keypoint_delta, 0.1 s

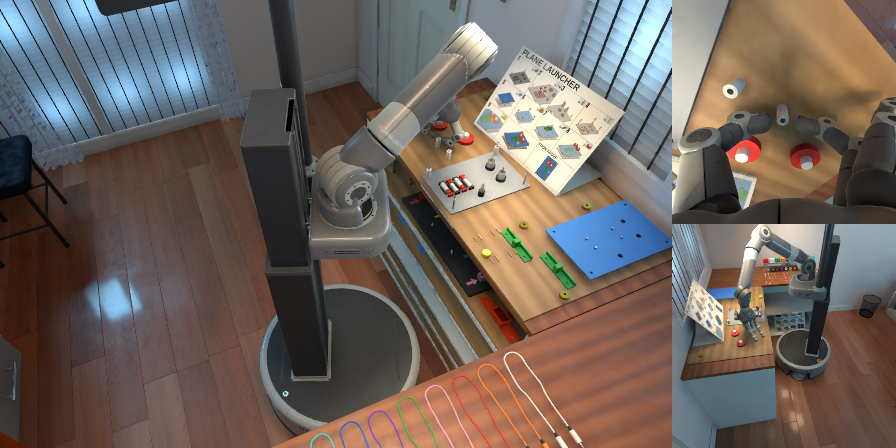R 294 1115 1334, -4 100 3, -80 -5 59, 30, tips 0 -28 157, 30 122 159, 0 25 160, -30 125 156. Base. Camera 1955, -4 76 65, 100 5 0

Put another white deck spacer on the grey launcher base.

R500509500504500498497500503t500499500i500503497m500500500r500500500
